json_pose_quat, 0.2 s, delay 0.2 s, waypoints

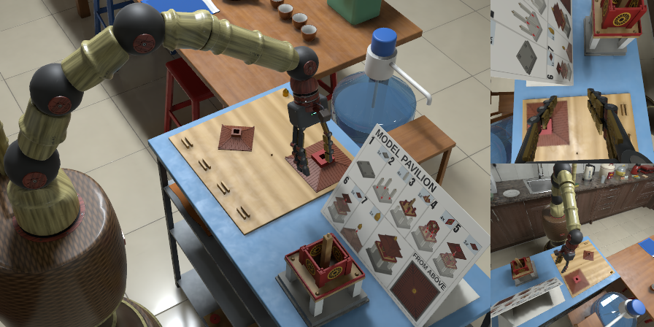R 706 -180 163, 4 -31 -95, -99 -10 0, 67. Camera 22 -1242 1507, 28 62 -73, 91 -42 -1
{"arm": {"position": [0.706, -0.180, 0.163], "rotation": [0.105, 0.732, -0.662, 0.119], "gripper": 0.067}}

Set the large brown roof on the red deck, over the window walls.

{"arm": {"position": [0.775, -0.102, 0.133], "rotation": [0.026, 0.748, -0.663, 0.030], "gripper": 0.070}}
